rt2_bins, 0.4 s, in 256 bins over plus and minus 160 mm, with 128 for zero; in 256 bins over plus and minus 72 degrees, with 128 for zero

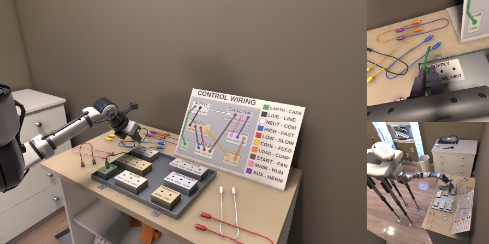R 825 222 90, 64 0 -77, -1 -100 0, 11. Base. Camera 126 -439 560, 78 49 -39, 53 -85 1

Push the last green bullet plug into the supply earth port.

0 129 129 124 128 128 128 255 128 128 128
